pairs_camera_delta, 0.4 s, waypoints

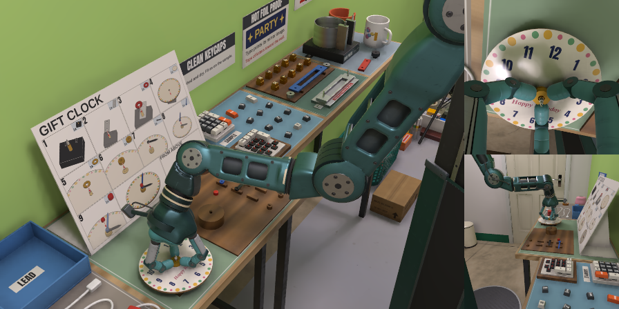R -113 221 1111, 2 81 59, 74 -41 53, 16, tips 0 -16 135, 14 8 136, -14 8 136. Base. Camera 852, 0 -81 -59

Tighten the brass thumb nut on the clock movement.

position x=-1 y=+0 z=+0 rotation rx=+0.1 ry=+31.6 rz=+24.3 grip=-15 thumb thumb_x=+0 thumb_y=+5 thumb_z=-3 index index_x=-8 index_y=-4 index_z=-4 middle middle_x=+8 middle_y=-5 middle_z=-6 | base forward=+0 left=+0 turn_left=+0.0
